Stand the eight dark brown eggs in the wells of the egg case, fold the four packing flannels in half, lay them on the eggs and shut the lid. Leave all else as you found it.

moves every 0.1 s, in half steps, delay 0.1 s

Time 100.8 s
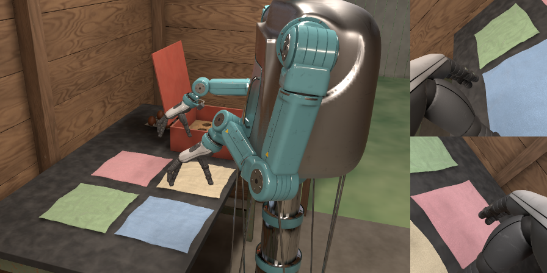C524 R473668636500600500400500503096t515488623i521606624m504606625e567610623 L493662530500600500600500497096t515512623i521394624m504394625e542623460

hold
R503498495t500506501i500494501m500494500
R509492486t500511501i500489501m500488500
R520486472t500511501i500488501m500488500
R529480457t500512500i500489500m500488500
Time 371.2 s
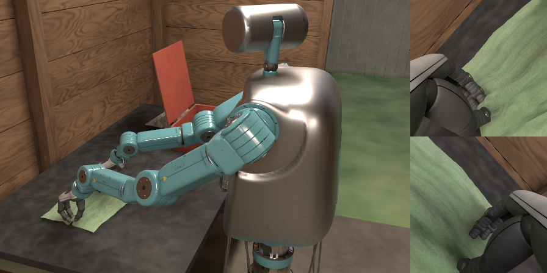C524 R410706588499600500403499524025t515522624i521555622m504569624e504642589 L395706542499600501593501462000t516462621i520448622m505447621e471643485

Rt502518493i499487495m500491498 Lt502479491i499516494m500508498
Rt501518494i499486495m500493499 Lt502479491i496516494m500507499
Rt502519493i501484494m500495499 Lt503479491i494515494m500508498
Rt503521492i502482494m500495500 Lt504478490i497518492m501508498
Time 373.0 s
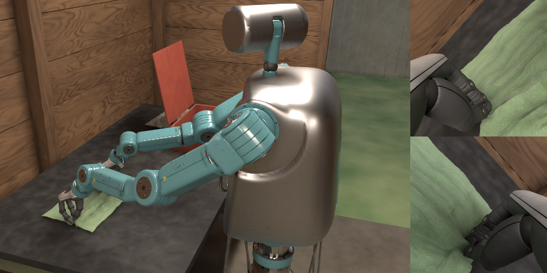C524 R409705588499600500403499524000t516535623i521549625m505550623e504642589 L395705542499600501593502462000t512459623i521457623m503453625e471643485

R504504501 L501502496
R504500501 L501498496
R504494503 L501494496
R502490502 L501492496t507474487
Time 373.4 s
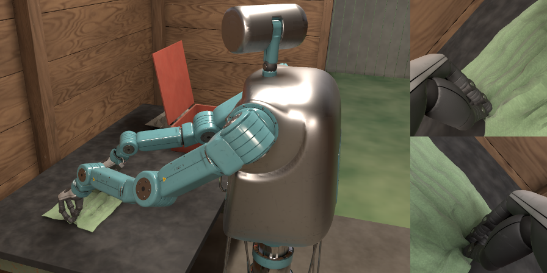C524 R410705588500600500403500524000t516535623i521549625m505550623e505642589 L395704542499600501593501462000t512457622i521457623m503453625e471643485

R500488500 L500490498
R500488500t503531486 L500488500m502512493
R500488500 L500488500
R500490500m500494497 L500488500
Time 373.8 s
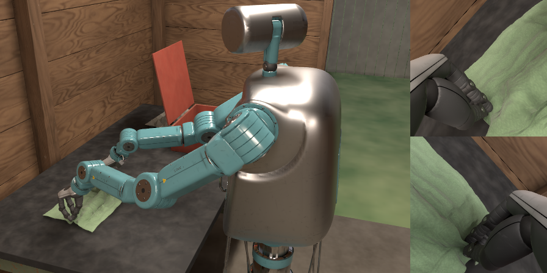C524 R410702589500600500403499524000t516536623i521549625m505549623e505643590 L395702542499600501593501462000t512456622i521457623m504453626e471644484

R500492500 L500492500
R500494500 L500496500
hold
hold
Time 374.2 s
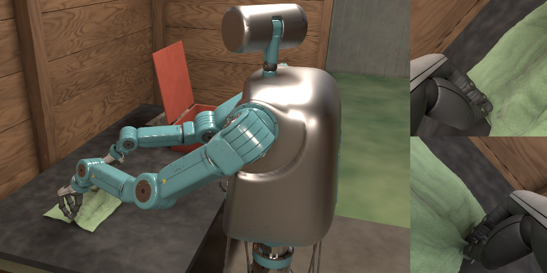C524 R410701589500600500403500524000t516536623i521550625m505547622e505643590 L395701542499600501593501462000t512456622i521457623m504452626e471644483

hold
R502498500 L500496500
R502492500 L502492500
R502486498 L502486498e496500489
R502480498 L504482499
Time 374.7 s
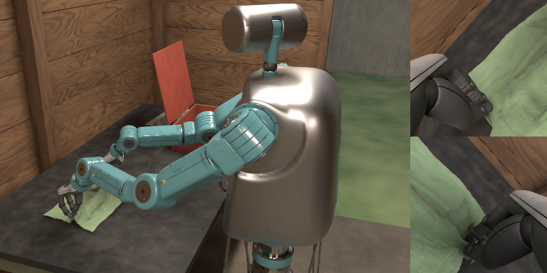C524 R410699589500600500403500524000t516536623i521550625m505547622e506643591 L395699542499600501593501462000t512456622i521457623m504452626e471644483

R505478497 L504478499
R507476497 L507476497
R511474498 L509474496
R515472497 L513472495
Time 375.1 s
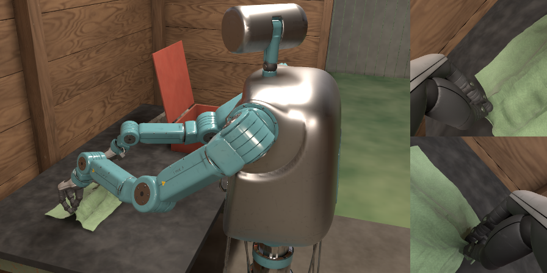C524 R411695588500600500403499524000t516536623i521550625m505547622e507644592 L396694541499600501593501462000t512456622i521457623m504452626e471645480

R520470494500500502500 L520470494502500502500
R524470493 L524470491
R526468493502500502500 L529470490502500502500
R528468492502500502500 L526468491
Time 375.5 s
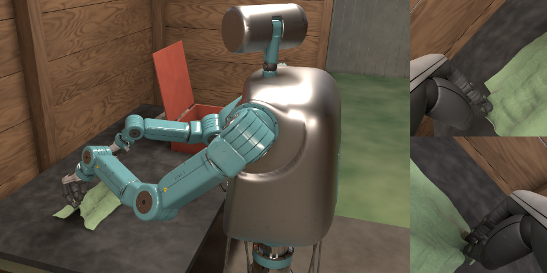C524 R416688587498600500403498524000t516536623i521550625m505547622e511647595 L401688540498600502593503462000t512456622i521457623m504452626e472648476

R528468492502500502500 L526468491500500502500e499506473
R528470494502500502500e519504526 L526468491500500502500e491498465
R526470491500500502500e515496536 L527470489502500502500e489496463
R526470491500500502500 L526470491502500502500e496498473
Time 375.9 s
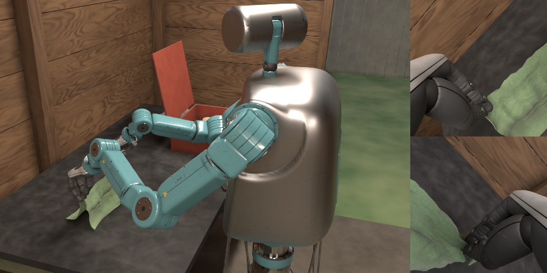C524 R422681585496600502403495524000t517536623i521550625m505547622e515650599 L406681538495600502593505463000t512456622i521457623m504452626e473650470

R526470491500498502500 L526472491
R524472493502500502500 L524474491500500500500
R517480495 L516480493
R511488498500500500500t503531486 L509486496500500502500
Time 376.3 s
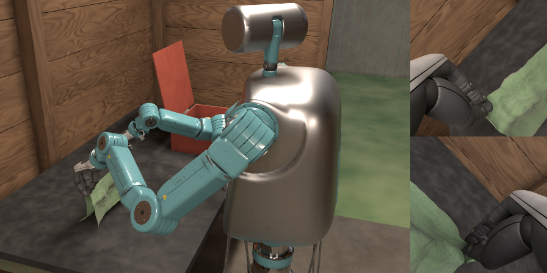C524 R427675584493600502403493524000t516536623i521550625m505546621e518650603 L412675536494600503593506463000t512456622i521457623m504452626e473650465

L504494499
R502498500 L502498500500500500500
hold
Rm500497499
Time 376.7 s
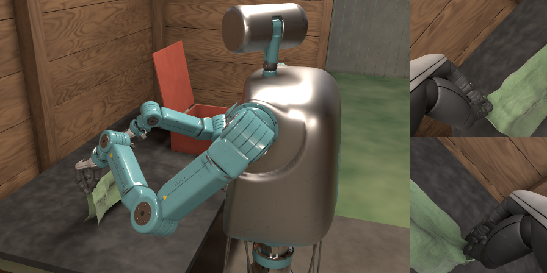C524 R428674584494600502403493524000t517537623i521550626m505545621e519650604 L413674535493600503593507463000t512456622i521457623m504452626e473650464

hold
hold
R498500500t503531485
hold
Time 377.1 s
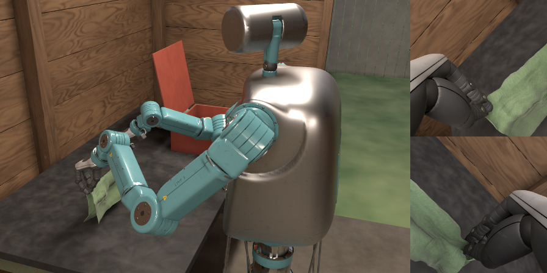C524 R428674584494600502403494524000t517537624i521550626m505544621e519650604 L413674535494600503593507463000t512456622i521457623m504452626e473650464

hold
hold
hold
hold
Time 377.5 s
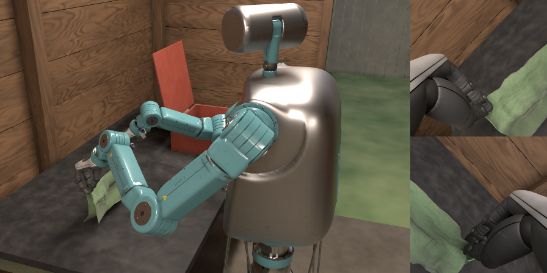C524 R428674583494600502403494524000t517537624i521550626m505544621e519650604 L413674535494600503593507463000t512456622i521457623m504452626e473650464

hold
hold
hold
hold
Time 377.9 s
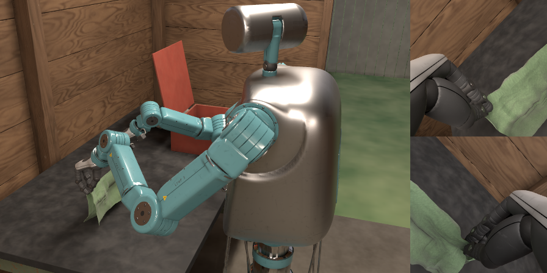C524 R428674583494600502403494524000t517537624i521550626m505544621e519650604 L413674535494600503593507463000t512456622i521456623m504452626e473650464

hold
hold
hold
hold
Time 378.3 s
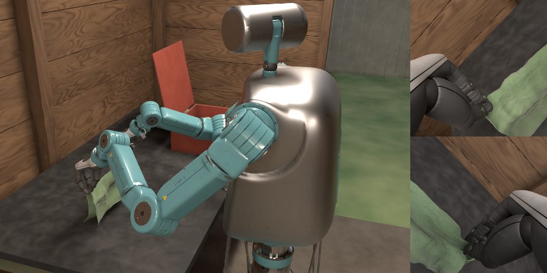C524 R428674583494600502403494524000t517537624i521550626m505544621e519650604 L413674535494600503593507463000t512456622i521456623m504452626e473650464

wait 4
R500496500 L500496500
R500484500500500502500e504492491 L500484500e509492506
R500470500e506478483 L500470500e514478511
R500458498e506464481 L502458500e516466512
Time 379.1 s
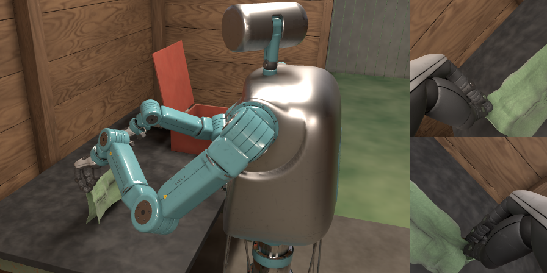C524 R428671584493600501403493524000t517537623i521550626m505544621e519650603 L412671535494600503592507463000t512456622i521456623m504452626e473649465

R500450498e502458482 L502450500e514460511
R500448500e501456486 L500448500e512458511
R500452500e502458488 L500452500e511458508
R500458500e502458488 L500456500e509460506
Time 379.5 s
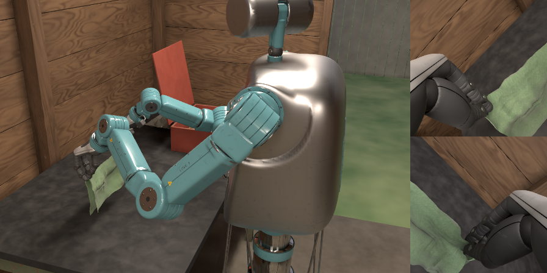C524 R428660583493600501403493524000t517537624i521550626m505544621e520641599 L413660535494600503592507463000t512456622i521456623m504452626e476641468

R500462500e504460489 L500462500e511460504
R500460500e504458491 L500460500e511460504
R500458500e502458490 L500458500e509460506
R500460500e502460490 L500460500e509460506
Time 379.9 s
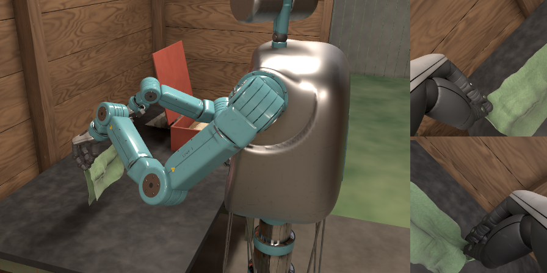C524 R428651583493600501403493524000t517537623i521550626m505544621e520632597 L413651535494600503593507463000t512456622i521456623m504452626e478632469

R500464500e504460491 L500464500e509460504
R500460500e502458490 L500462500e509460506
R500458500e502460488 L500458500e509460506
R500462500e503460486 L500460500e511462508
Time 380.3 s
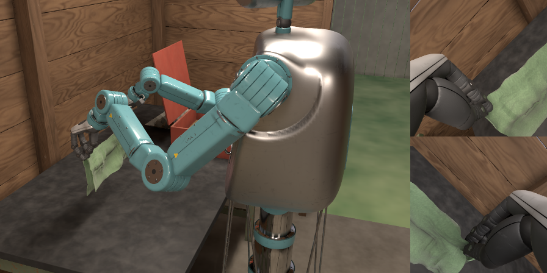C524 R428643583493600501403493524000t517537623i521550626m505544621e521623595 L413643535494600503593507463000t512456622i521456623m504452626e480623471

R500470500e505462487 L498470500e513464507
R500482500e505474487 L500484502e513474507
Re502490490 Le509490506
L500500500
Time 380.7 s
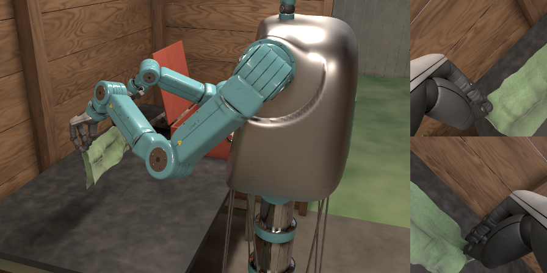C524 R428637583493600501403493524000t517537623i521550626m505544621e522616592 L413637536494600503593507463000t512456622i521456623m504452626e482616472

hold
hold
hold
hold
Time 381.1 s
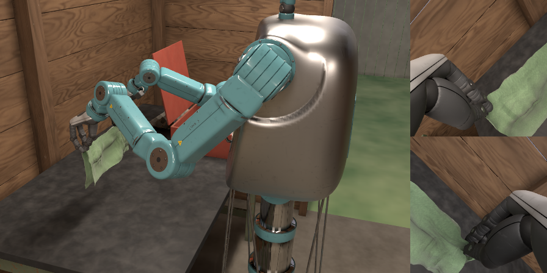C524 R428638583493600501403493524000t517537623i521550626m505544621e522616592 L413638535494600503593507463000t512456622i521456623m504452626e482616473

hold
hold
hold
hold
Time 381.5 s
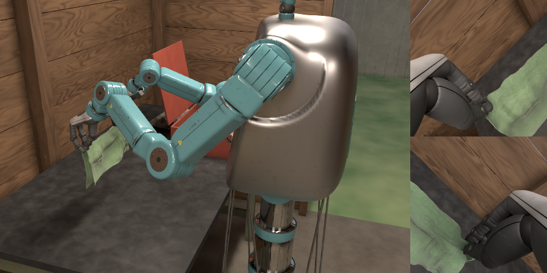C524 R428638583493600501403493524000t517537623i521550626m505544621e522616592 L413637535494600503593507463000t512456622i521456623m504452626e482616473

hold
hold
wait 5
R504494499 L504494499
R511486496e503498515 L509484496502500502500e495498485
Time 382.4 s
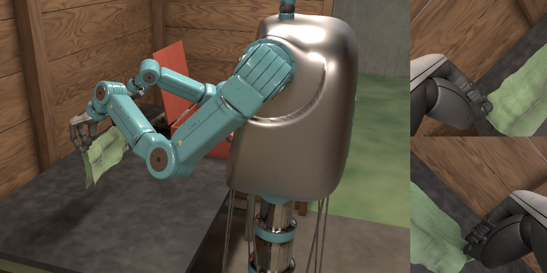C524 R428637583493600501403493524000t517537623i521550626m505544621e522616592 L413637535494600503593507463000t512456622i521456623m504452626e482616473

R520474494502500502500e506496528 L518472493e489496473
R524462493501500504500e508494532 L524464491502500502500e486494469
R529456490501500504500e507490534 L529458490501500504500e484492468
R531454490501500504500e505488534 L529454490501500504500e482488468
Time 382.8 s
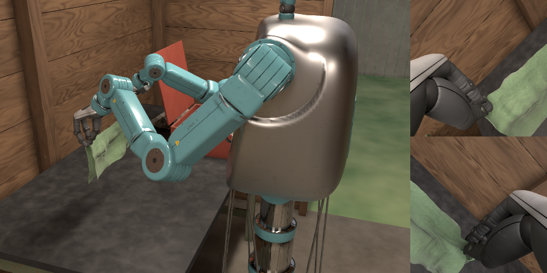C524 R432631582491600502403490524000t517537623i521550626m505544621e523615596 L417631534491600504592510463000t512456622i521457623m504452626e481615468

R531454490501500504500e505490526 L531452490501500504500e481486472
R531454488501500504500e503490523 L531452488501500504500e488490479
R531452488501500504500e501490516 L531454488504502503500
R533454490501500504500e500494510 L531454490504502503500
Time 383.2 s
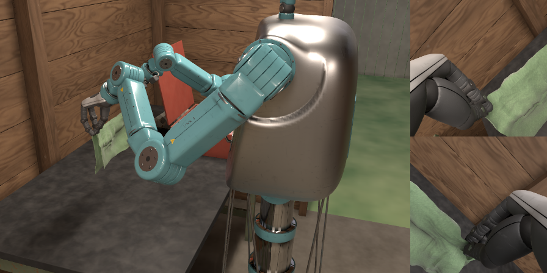C524 R439621580487599503404486524000t517537623i521550626m505544621e524613603 L423621532487599505592514463000t512456622i521457623m504452626e477613462

R533454490 L531454490501500504500
R531454490501500504500 L531452490501500504500
R531452488501500504500 L531452490501500504500
R531454488501500504500 L531454488501500504500
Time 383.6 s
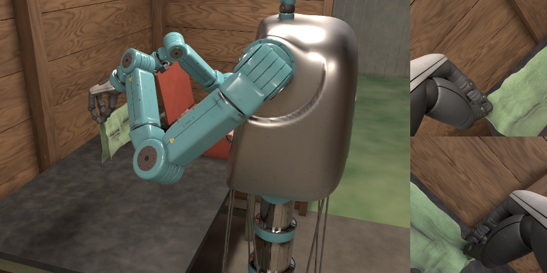C524 R445611578483598504404483524000t517537623i521550626m505544621e524612604 L430611529484598507591517463000t512456622i521457623m504452626e477612461

R529456490501500504500 L529456490
R526460491 L526460491502500502500
R520470494502500502500 L520470494502500502500
R513480495 L513482497
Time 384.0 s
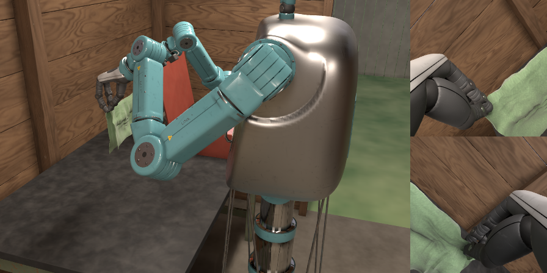C524 R452602575480598505405480524000t517537623i521550626m505544621e522610604 L436602527481598508591520463000t512456622i521457623m504452626e475610463

L506490499
hold
hold
hold
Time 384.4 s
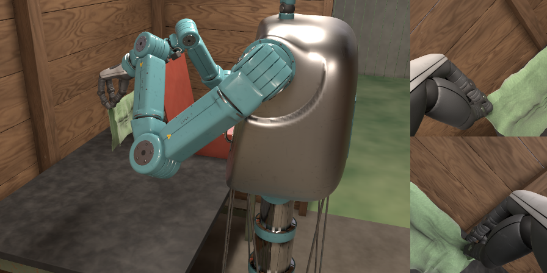C524 R453600575480598505405479524000t517537623i521550626m505544621e521609604 L437600527481598508591520463000t512456622i521457623m504452626e474610463

hold
hold
B500499500
B500495500
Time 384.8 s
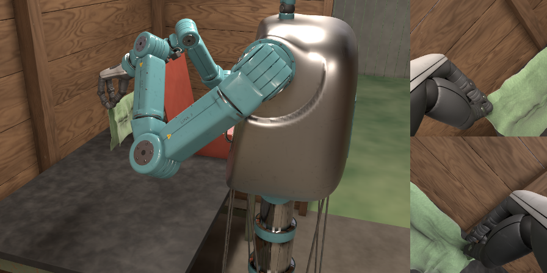C524 R453600575480598505405479524000t517537623i521550626m505544621e521609604 L437600527481598508591520463000t512456622i521457623m504452626e474609463

L500500500500500502500 B500488500
B499481500
B499474501
B499468501
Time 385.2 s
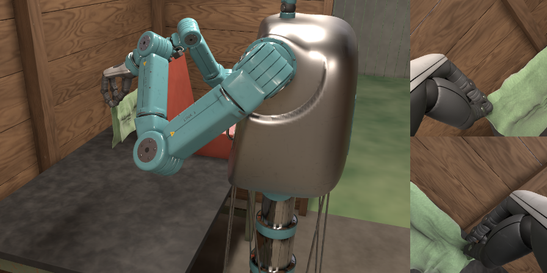C524 R455600581480598505405479523000t517537623i521550626m505544621e523609608 L439600533481598508590521463000t512456622i521457623m504452626e476610468

B498463501
B498458500
B498453500
B498448501
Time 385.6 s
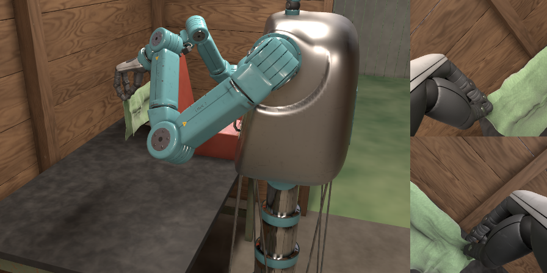C524 R461600597480598505405479523000t517537623i521550626m505544621e528609624 L445600549481598508590521463000t512456622i521457623m504452626e482610483

B498444501
B498440501
B498437501
B497434501
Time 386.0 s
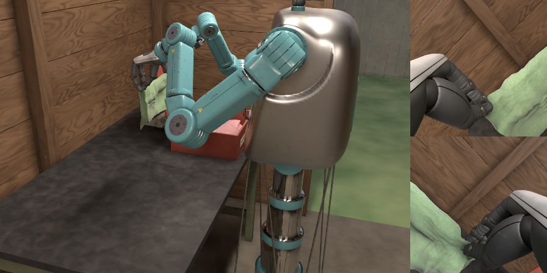C524 R469600621480598505405479523000t517537623i521550626m505544621e537609647 L454600573481598508591521463000t512456622i521457623m504452626e491610506

B497432501
B497430501
B497430501
B497429502
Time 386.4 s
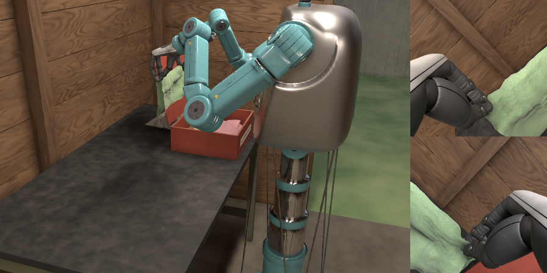C524 R480600650480598505405479523000t517537623i521550626m505544621e547609675 L465600602480598508591521464000t512456622i521457623m504452626e502610534

B498429502
B498430501
B497432501
B497434501
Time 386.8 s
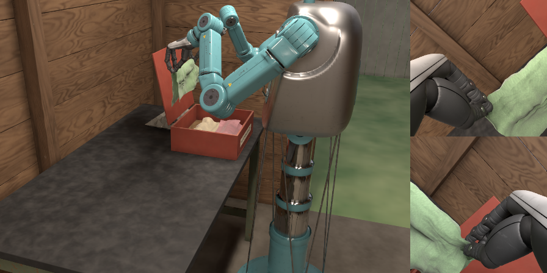C524 R491600679480598505405479522000t517537623i521550626m505544621e558609705 L476600631480598508591521464000t512456622i521457623m504452626e513610564

B497437501
B498440501
B498443501
B498447501
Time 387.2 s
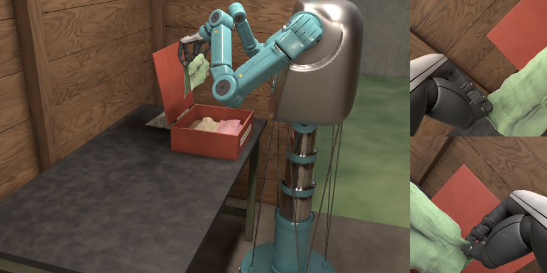C524 R500600705480598505405479522000t517537623i521550626m505544621e567609732 L485600657480598508591521464000t512456622i521457623m504452626e523610591

B498452501
B498457501
B498462500
B499467500
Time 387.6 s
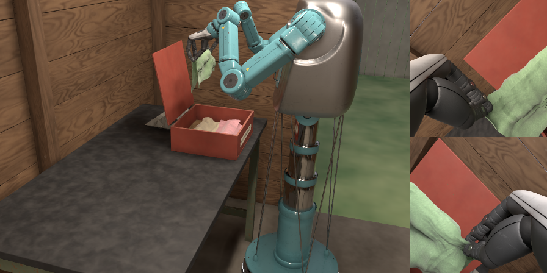C524 R507600725480598505405479522000t517537623i521550626m505544621e574609753 L492600676480598508591521465000t512456622i521457623m504452626e530610611

B499473500
B499480501
B500487501
B500493500
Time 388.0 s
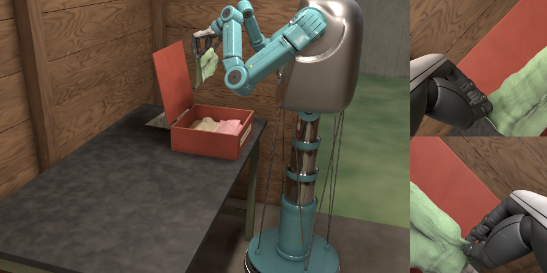C524 R511600735480598505405479522000t517537623i521550626m505544621e578609764 L496600687480598507591521465000t512456622i521457623m504452626e534610623

hold
hold
hold
hold
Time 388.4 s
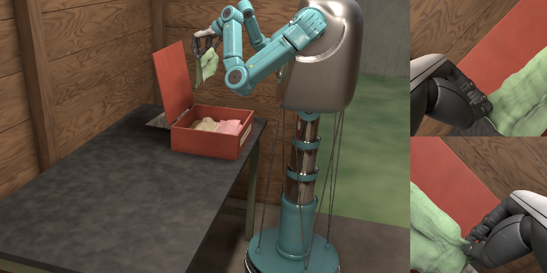C524 R511600736480598505405479522000t517537623i521550626m505544621e579609766 L496600687480598508591521465000t512456622i521457623m504452626e535610624

hold
hold
hold
hold
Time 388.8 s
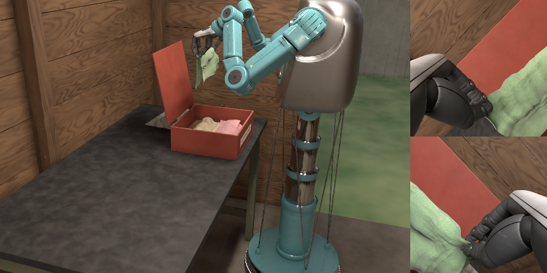C524 R511600736480598505405479522000t517537623i521550626m505544621e579609766 L496600688480598508591521465000t512456622i521457623m504452626e535610624

hold
hold
hold
hold
R498510502 L498510502
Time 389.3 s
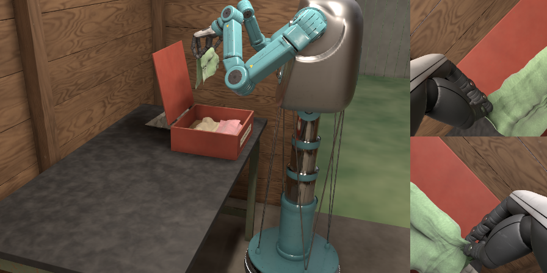C524 R511600736480598505405479522000t517537623i521550626m505544621e579609766 L496600688480598508591521465000t512456622i521457623m504452626e535610624

R495524503 L495524503
R493544505500500502500 L493544505500500502500
R491560506 L489560506502502502500
R488570508502500502500 L486570507502502502500
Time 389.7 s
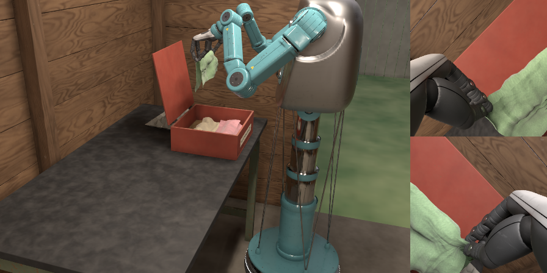C524 R510605736479598505405479522000t517537623i521550626m505544621e582612767 L495605688480598508591521465000t512456622i521457623m504452626e537612623

R488572508501500504500 L486572507502502502500
R488574508501500504500 L486574507501502504500
R486574507 L486576507
R486574507499500504500 L486576507502500502500
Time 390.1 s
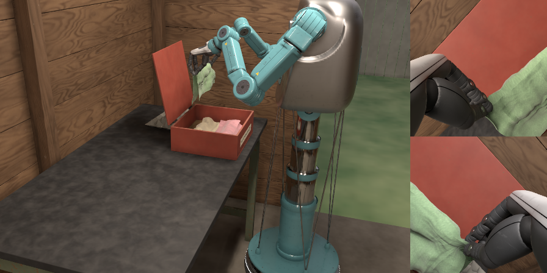C524 R507620738477597506405477521000t517537623i521550626m505544621e591618768 L492620690478597509590524463000t512456622i521457623m504452626e544618617

R488572508499500504500 L486574507502502502500
R488568508501500504500 L487568505503502505500
R489564506501500506500e524510501 L487562505503500505500e517510485
R489560504501500506500 L489558504503500507500
